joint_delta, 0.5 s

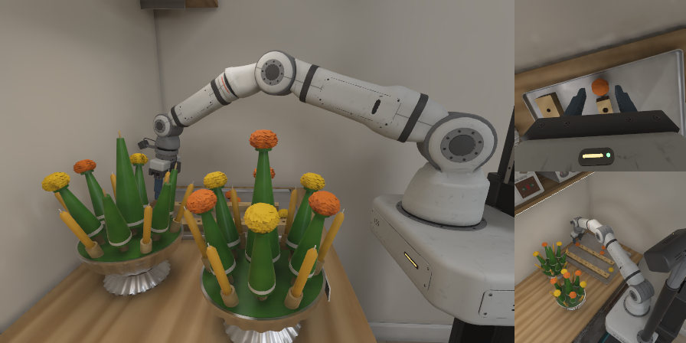R joints 20 64 53 2 53 -12, 778 -251 862, 17 -3 -98, -16 -99 0, 54. Torso joints 506. Base. Camera 441 547 1156, 3 -96 -26, -100 -4 0

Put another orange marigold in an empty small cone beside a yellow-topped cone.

R499518508500474499493
